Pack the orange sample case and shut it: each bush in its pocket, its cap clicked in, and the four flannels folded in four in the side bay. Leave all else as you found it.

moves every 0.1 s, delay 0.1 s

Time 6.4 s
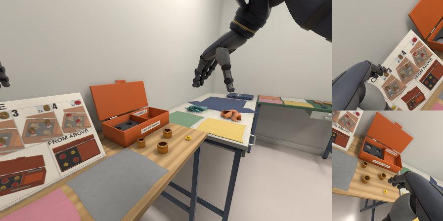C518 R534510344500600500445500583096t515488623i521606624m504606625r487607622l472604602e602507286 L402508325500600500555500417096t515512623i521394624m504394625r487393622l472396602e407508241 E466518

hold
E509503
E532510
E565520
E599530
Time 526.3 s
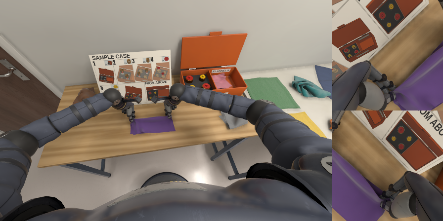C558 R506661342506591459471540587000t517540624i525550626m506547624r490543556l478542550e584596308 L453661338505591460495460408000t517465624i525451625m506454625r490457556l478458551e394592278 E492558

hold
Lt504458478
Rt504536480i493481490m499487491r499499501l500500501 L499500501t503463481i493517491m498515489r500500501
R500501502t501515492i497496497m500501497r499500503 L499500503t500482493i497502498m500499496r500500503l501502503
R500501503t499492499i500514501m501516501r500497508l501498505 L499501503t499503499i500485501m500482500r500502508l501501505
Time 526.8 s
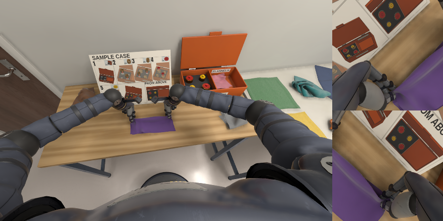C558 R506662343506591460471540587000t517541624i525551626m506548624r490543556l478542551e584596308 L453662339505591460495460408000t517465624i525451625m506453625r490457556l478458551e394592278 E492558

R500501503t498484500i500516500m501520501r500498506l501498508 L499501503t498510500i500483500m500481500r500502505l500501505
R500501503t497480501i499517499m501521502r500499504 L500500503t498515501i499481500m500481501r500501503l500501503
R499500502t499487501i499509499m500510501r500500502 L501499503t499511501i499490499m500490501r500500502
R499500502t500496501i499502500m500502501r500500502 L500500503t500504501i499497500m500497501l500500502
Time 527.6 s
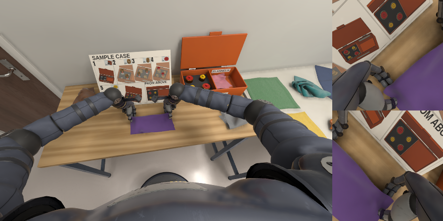C558 R506662345506591460471540587028t515525624i524568626m506569625r490541566l479540559e583596308 L453662341505591460495460408029t515475624i524431625m506431625r490459565l478460559e395592279 E492558

Lr500501501
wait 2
R500493500502500500500 L499494501502500500500l501500500
R500486501504500501500 L498486501504500500500
R500478502506500501500 L497478501506500501500
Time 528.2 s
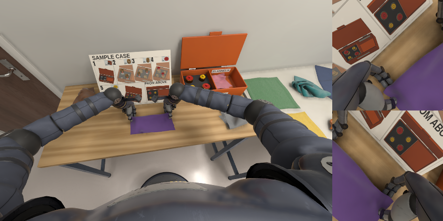C558 R506660345505592461471538588028t515525624i524568625m506568625r490541566l479540559e584595308 L453661341505592462495462408028t515475624i523432625m506431625r490460566l479461559e394592278 E492558

R499475501507498501500 L495474500507500501500e486488496
R497479499507494502500e509491503 L488478496507500501500
R495486495507489503500 L482484492507500501500
R492491493506485503500 L479490489506499501500
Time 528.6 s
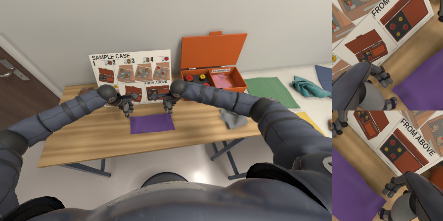C558 R505651345505596471464528589028t515525624i524568625m506568625r490541566l479540559e588592309 L449651340504596471496471404028t515475624i523432625m506432625r490460566l479461559e386587274 E492558

R492495491505484503500 L478493488505499501500
R493497492504485503500 L478494487505499501500
R494498492504485503500 L478495487505500501500
R494497492505485504500 L479495488505500500500
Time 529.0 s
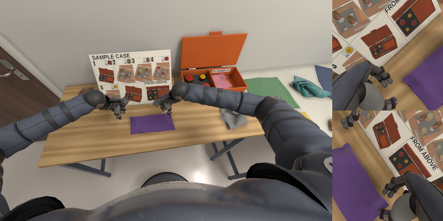C558 R502649343506598480444520580028t515525624i524568625m506568625r490541566l479540559e590591308 L440648336503598480497480402028t515475624i523432625m506432625r490460566l479461559e379583265 E492558

R493496491505484504500 L478494488506499500500
R493497491505484503500 L478494487506499501500
R493497491505485503500 L478495488505500501500
R494497492505485503500 L479495488505500501500
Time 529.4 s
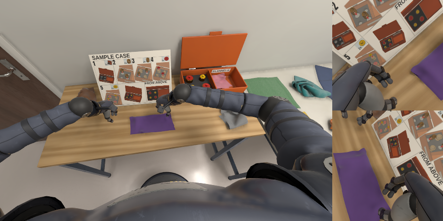C558 R499648339505599489426511566028t515525624i524568625m506568625r490541566l479540559e592591308 L430646331502599488498488401028t515475624i523432625m506432625r490460566l479461559e372579254 E492558

R494497493504485503500 L478495488505499501500
R493497492504485503500 L479495488506499501500
R493497492504485503500 L479495489505499501500
R495497493504487503500e503493502 L482495490504500500500
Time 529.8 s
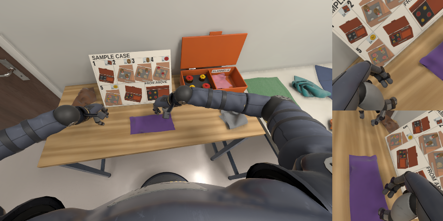C558 R496647336503600496413504549028t515525624i524568625m506568625r490541566l479540559e593589308 L421643326500600496499496400028t515475624i523432625m506432625r490460566l479461559e368573244 E492558

R496497495503490503500 L486496492503500500500
L492498496
L498500499
R501500501500500500500
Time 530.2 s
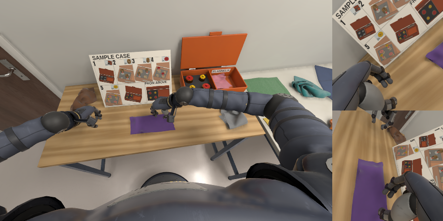C558 R494646335500600500408500538028t515525624i524568625m506568625r490541566l479540559e594588308 L416642324500600500499500400028t515475624i523432625m506432625r490460566l479461559e366570240 E492558

hold
R499501500500499500500t500496500i500505500m500504500
R496503499500496500500t500488500i500513500m500513500
R493504498500492500500t500480500i500521500m500520500
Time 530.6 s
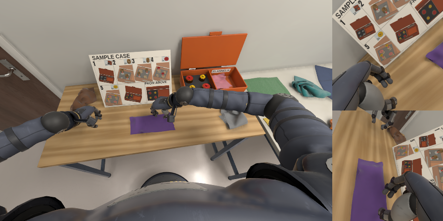C558 R494646335500600500407500537032t515523624i524570625m506570625r490541566l479540559e594588309 L416642324500600500499500400028t515475624i523432625m506432625r490460566l479461559e366570240 E492558

R492505499500490500500t500475500i500525500m500525500
R491505499500490500500t500480500m500519500 L500500500501500500500
R491506499500490500500
R491506498500490500500
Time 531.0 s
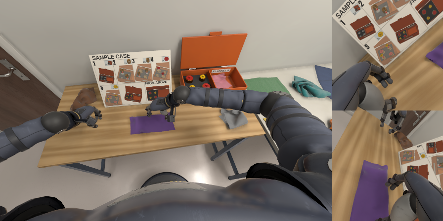C558 R490649334500600500403500523085t515497625i524597626m507597626r490541566l479540559e590587311 L416642324500600500499500400028t515475624i523432625m506432625r490460566l479461559e366570240 E492558

R491505499500490500500i500501500
R492505499500490500500
R492506499500489500500
R492507499500490500500
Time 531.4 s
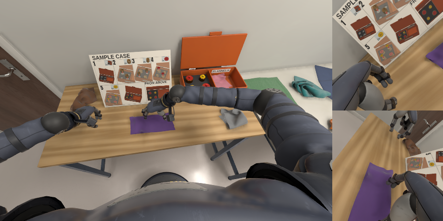C558 R487651333500600500400500508089t515495625i524598626m507599626r490541566l479540559e585587313 L416642324500600500499500400028t515475624i523432625m506432625r490460566l479461559e366570240 E492558

R491506499500490500500
R492507498500491500500
R493508499500493500500
R495510499500495500500
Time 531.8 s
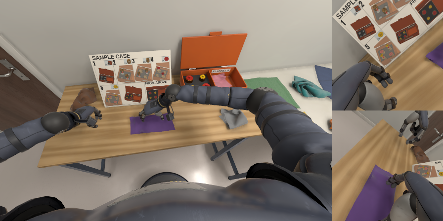C558 R483654333500600500400500494089t515495625i524598626m507599626r490541566l479540559e580588315 L416642324500600500499500400028t515475624i523432625m506432625r490460566l479461559e366570240 E492558

R496511499500496500500
R497511499500497500500
hold
R499502499
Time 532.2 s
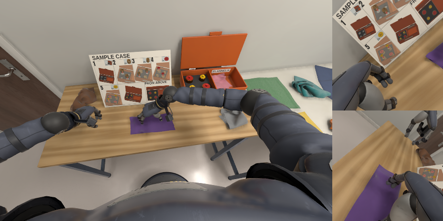C558 R481659333500600500401500489089t515495625i524598626m507599626r490541566l479540559e577590314 L416642324500600500499500400028t515475624i523432625m506432625r490460566l479461559e366570240 E492558

R500500500
hold
R500501500
R500505500
R500511500
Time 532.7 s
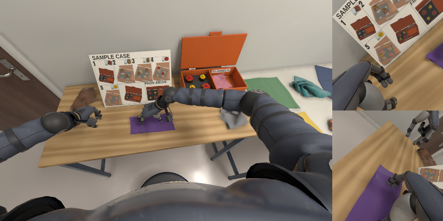C558 R481659333500600500401500489089t515495625i524598626m507599626r490541566l479540559e577591314 L416642324500600500499500400028t515475624i523432625m506432625r490460566l479461559e366570240 E492558

R500513500
R500513500
R501508500
hold
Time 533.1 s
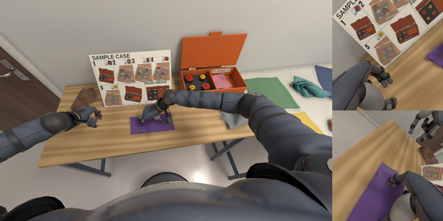C558 R481664333500600500401500489089t515495625i524598626m506599625r490541566l479540559e576593313 L416642324500600500499500400028t515475624i523432625m506432625r490460566l479461559e366570240 E492558

hold
R500501500t500501500m500499500
R500501500500501500500t500507501i500497500m500496500r500500499l500500499
R498500498500505500500t500513502i499494501m500493500r500500497l500500497e501498501
R496500497500509500500t500514502i499493501m500492500e502499501
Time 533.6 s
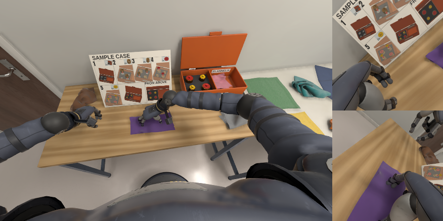C558 R481664333500600500400500490085t515498625i524597626m507598625r490541565l479540559e576593313 L416642324500600500499500400028t515475624i523432625m506432625r490460566l479461559e366570240 E492558

R495500497500512500500t501508500i500496500m500495500r500500497
R495501496500514500500t501501499i500499499m500499500r500500497l501501498
R494501495500514500500t501498499l501501498
R495501495500513500500i500500499m500499500r500500497l500501498
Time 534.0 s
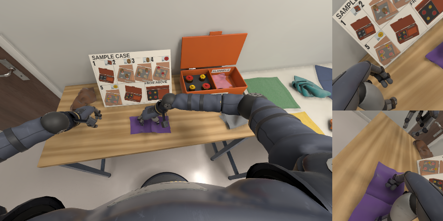C558 R479664331500600500400500508071t514506625i523591626m506592625r490541561l479540555e577594312 L416642324500600500499500400028t515475624i523432625m506432625r490460566l479461559e366570240 E492558

R495501496500513500500i500499500r500501499
R494501496500514500500l500499500
R494501496500514500500r500500502l501499502
R494500497501514500500t500499499
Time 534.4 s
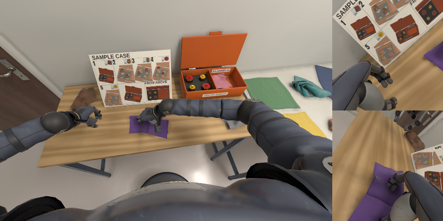C558 R477664330500600500404500528072t515504625i523591626m507590625r490541560l478540554e576599308 L416642324500600500499500400028t515475624i523432625m506432625r490460566l479461559e366570240 E492558

R494500498501514500500r500499503l500500502
R493500497500514500500l500500502
R494500498500513500500t500501500i500499500r500500502
R494501498500513500500m500499500
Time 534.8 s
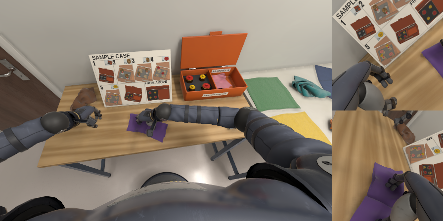C558 R474664328500600500412500547072t515503624i523591626m506590625r490540563l479540557e574605304 L416642324500600500499500400028t515475624i523432625m506432625r490460566l479461559e366570240 E492558

R494501498500514500500
R494500498500514500500r500500501l500500501
R493500498500513500500
R493501499500513500500
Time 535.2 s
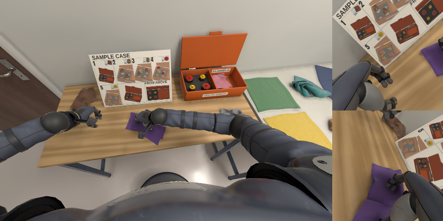C558 R472664328500600500423500564070t514504624i523590626m507589625r490541564l479540558e570610299 L416642324500600500499500400028t515475624i523432625m506432625r490460566l479461559e366570240 E492558

R493500498500513500500
R494500498501514500500e487507493
R494501498501514500500i500499500e486507493
R494501498500513499500
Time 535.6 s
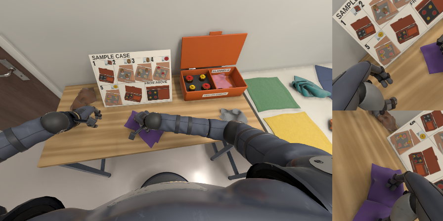C558 R469664327499600501437499578070t514504624i523590626m507589625r490541565l478540558e564614296 L416642324500600500499500400028t515475624i523432625m506432625r490460566l479461559e366570240 E492558

R494500497500513499500
R493500497500514500500
R493501497500514500500
R494501497500513500500
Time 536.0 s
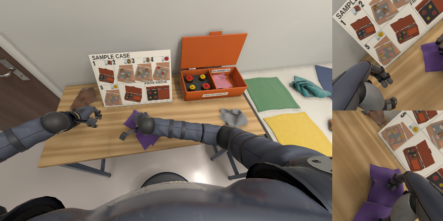C558 R466664326500600500454500589070t514504624i523589626m506589625r490541565l478540558e557617292 L416642324500600500499500400028t515475624i523432625m506432625r490460566l479461559e366570240 E492558

R494500497500513500500
R494500497500514500500
R493501497500514500500
R493501496500513500500
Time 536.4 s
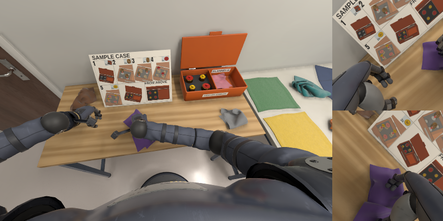C558 R464664325500600500473500596070t514504624i523589626m506589625r490541565l478540558e550619288 L416642324500600500499500400028t515475624i523432625m506432625r490460566l479461559e366570240 E492558

R496500491500510500500
R498501487500507500500
R500501484e498502494
R502501483500501499500
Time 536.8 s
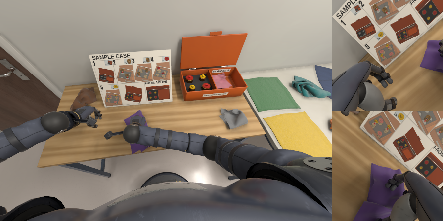C558 R462664321499600500486500599070t514504624i523589626m506590625r490541565l478540558e546621284 L416642324500600500499500400028t515475624i523432625m506432625r490460566l479461559e366570240 E492558

R503501484
R502501486500500500500
R501501491
hold
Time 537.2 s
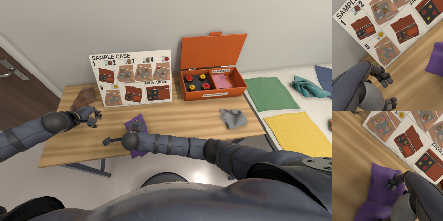C558 R463664315500600500487500599070t514505624i523589626m506590625r490541565l478540558e547622282 L416642324500600500499500400028t515475624i523432625m506432625r490460566l479461559e366570240 E492558

hold
hold
Rt501499500i501501500m500501500
Rt501493501i501507501m500506501r500500501
Rt501487500i500513500m500512501l500500501
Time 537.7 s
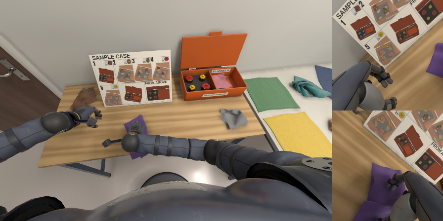C558 R463664314500600500487500599073t515503625i524591626m507591625r490541565l478540558e547622282 L416642324500600500499500400028t515475624i523432625m506432625r490460566l479461559e366570240 E492558

Rt500486499i500513499m500514500
Rt500489497i500509498m500512499r500500501
Rt500493498i500503499m500509499
Rt500497499m500506499l501499500
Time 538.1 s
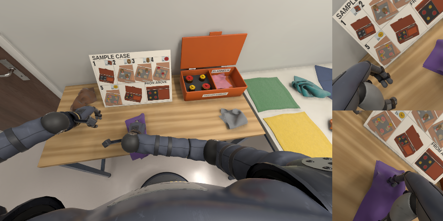C558 R463664314500600500486500599096t515489623i524604625m507605625r490541566l478540559e547622282 L416642324500600500499500400028t515475624i523432625m506432625r490460566l479461559e366570240 E492558

Rt500501500
Rt500502501m499502500
hold
Rm499500500
Rm500498500
hold
R501497500m500497501
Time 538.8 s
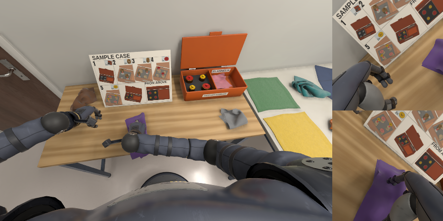C558 R463665314500600500486500599096t515489623i524603625m506608625r490540566l479539559e547622282 L416642324500600500499500400028t515475624i523432625m506432625r490460566l479461559e366570240 E492558

R501491500t500501500
R500484500
R501477499500498500500
R503476499500495500500
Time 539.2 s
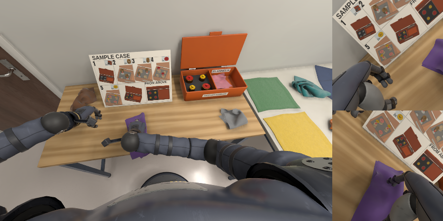C558 R463660314500600500486500599096t515490623i524603625m506605626r490540566l479539559e547622283 L416642324500600500499500400028t515475624i523432625m506432625r490460566l479461559e366570240 E492558

R508482499500490500500
R512490499500485500500e523495513
R513494498500483500500e526494514
R513494499500483500500
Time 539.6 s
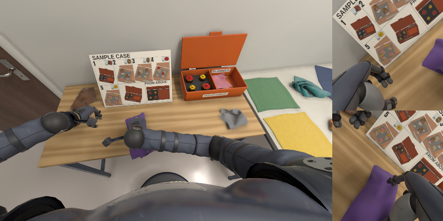C558 R467653314500600501470499595096t515490623i524603625m506605626r490540566l479539559e556620288 L416642324500600500499500400028t515475624i523432625m506432625r490460566l479461559e366570240 E492558

R512494498500484500500
R512494498500484500500
R513494498499483500500
R513494498499483500500
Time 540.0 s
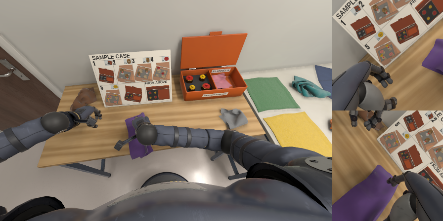C558 R472650313500600501448499585096t515490623i524603625m506605626r490540566l479539559e566617291 L416642324500600500499500400028t515475624i523432625m506432625r490460566l479461559e366570240 E492558

R513494499500484500500
R513494498500484500500
R512494498500483500500
R512494498500483500500
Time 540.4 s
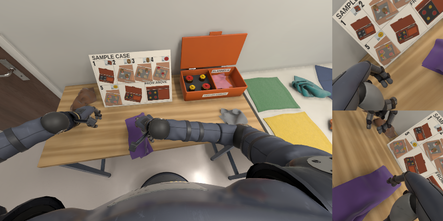C558 R477648312500600501428500570096t515490623i524603625m506605626r490540566l479539559e576612295 L416642324500600500499500400028t515475624i523432625m506432625r490460566l479461559e366570240 E492558

R513494498499484500500e522483512
R513494499499484500500e521481511
R512494499500484500500e520482509
R511494499500485500500
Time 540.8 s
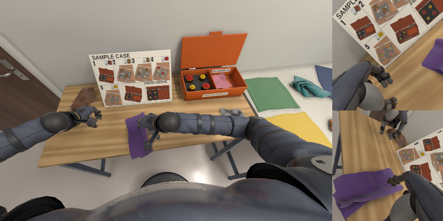C558 R482645311500600500414500550096t515490623i524603625m506605626r490540566l479539559e585605299 L416642324500600500499500400028t515475624i523432625m506432625r490460566l479461559e366570240 E492558

R510495498500487500500
R507496499499490500500
hold
R501500500500499500500
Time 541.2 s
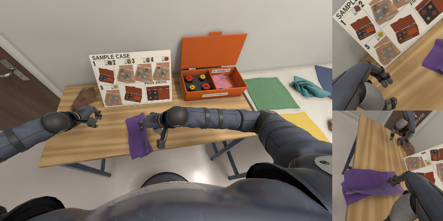C558 R486644311500600500406500535096t515490623i524603625m506605626r490540566l479539559e589600302 L416642324500600500499500400028t515475624i523432625m506432625r490460566l479461559e366570240 E492558

hold
hold
R503499501t500511501i500495500m500494500 L506500496501500500500t500507500i500493500m500493500
R507498502500501500500t500516501i500489500m500489500 L513500491503499500500t500515500i500485500m500485500
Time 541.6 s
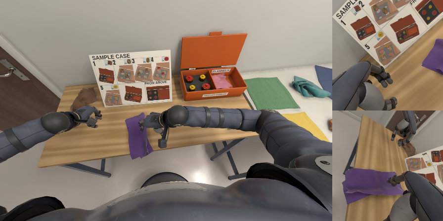C558 R486644311500600500406500535096t515490623i524603625m506605626r490540566l479539559e590600301 L416642324500600501499501400028t515475624i523432625m506431626r490460566l479461559e366570240 E492558

R510497503500502500500t500515501m500489500 L520501487505499500500t500523500i500477500m500477500
R512497503t500512500m500489500 L524501484506499500500t500526500i500474500m500474500
R513497504500502500500t500506500i500493499m500488500 L527501483506499500500t500520500i500480500m500480500
R513497504t500506500i500489500m500488500 L527501483507499500500t500512499
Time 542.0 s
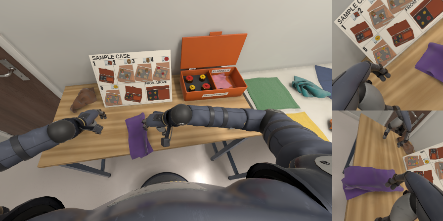C558 R490643312500600500407500536068t515508625i524591625m506591626r490540566l479539559e594599300 L425643318500600508501508400082t515501625i524404626m506405626r490460566l479461559e367574238 E492558

R513497504500502500500t500501500i500494500m501498500 L527501483507499501500m500496499e504514501
R513497504t500513499i500497500m500497499r500500499 L527502482507499500500
R513496504500502500500t500502500i500497500m500497500r500499500 L527503482507499500500
R513496504500502500500t500509499i500494500m500493499r500500499 L526505481508499501500
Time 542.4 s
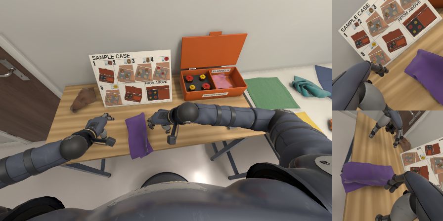C558 R496641314500600501408500539053t515516624i524583625m506584625r490540566l479539559e599596299 L436643311500598518502518402096t515509624i524398625m506398625r490460566l479461559e370581238 E492558

R513497504t502523495i499484498m500485497r500500497l500501498 L525506480510499501500
R513497504500502500500t500498500i500499500m500499500r500501500l500501500 L524508480512499501500
R512497504r500500501l500500501 L521510481513498501500
R511498503500501500500 L517512483513498501500
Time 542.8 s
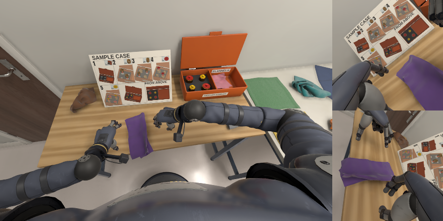C558 R501640316500600501409499542034t516526623i523574625m506574624r490541565l479539558e604593297 L447646303498594533504533406096t515509624i524398625m506398625r490460566l479461559e376593234 E492558

R509498503500501500500 L514513484513498501500
R508498503 L512513485513498501500
R508499503500501500500t500499500 L511514485514498501500
R508498503500501500500 L511514485514499501500
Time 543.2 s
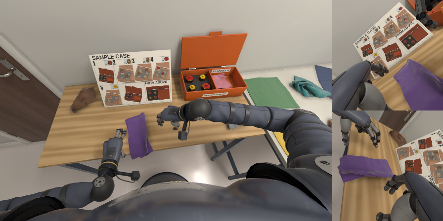C558 R505639317500600501410499543049t515515624i524579626m506579625r490540566l479539560e608591295 L453651297495586551506551414096t515509624i524398625m506398625r490460566l479461559e382602228 E492558

R508498502500501500500 L511514486513499501500e517518493
R508498503500501500500 L511513486513498501500e518518495
R508499503 L511514486514498502500
R508498503500501500500 L511514486514498502500
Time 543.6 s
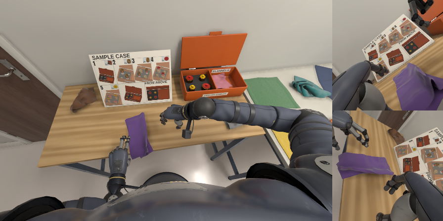C558 R509638318500600501410499544050t515515624i524579626m506579625r490540566l479539560e610589294 L457656292493574567507567426096t515509624i524398625m506398625r490460566l479461559e390609225 E492558

R509498503500502500500 L511514486513498501500
R508498502 L511515488512498501500
R507499502 L507518499509499501500
R506500502 L503520510506499500500
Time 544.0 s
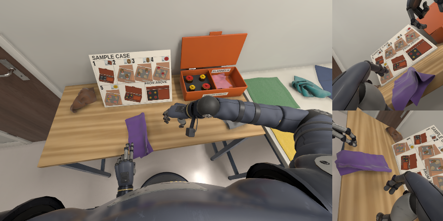C558 R512637319499600501411499545050t515515624i524579626m506579625r490540566l479539560e613587293 L462662287489560579507580440096t515509624i524398625m506398625r490460566l479461559e399616223 E492558

R504500502 L499517515
R503500501 L498512512
L498506507
hold
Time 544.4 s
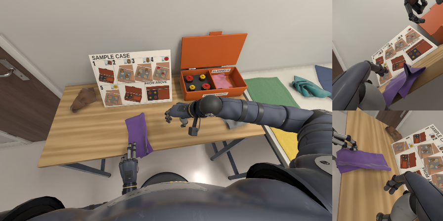C558 R514637320500600500411499545050t515515624i524579626m506579625r490540566l479539560e614586292 L462668292489557582508582444096t515509624i524398625m506398625r490460566l479461559e402619225 E492558

L500501500
hold
L500500501
L499500505
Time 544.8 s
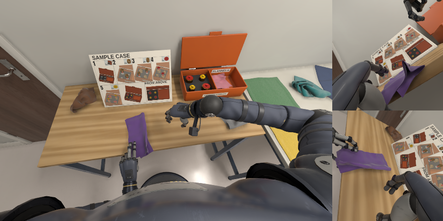C558 R514637320500600500411499545050t515515624i524579626m506579625r490540566l479539560e614586292 L461669293489557581508582443096t515509624i524398625m506398625r490460566l479461559e402619225 E492558

L498500510
L498500513
L499500513
L499500508
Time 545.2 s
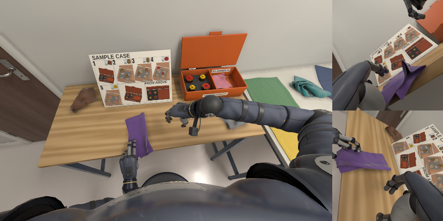C558 R514637320500600500411499545050t515515624i524579626m506579625r490540566l479539560e614586292 L461669297489557581508582443096t515509624i524398625m506398625r490460566l479461559e402619227 E492558

hold
hold
hold
L501499496t500493501i500504500m500506500
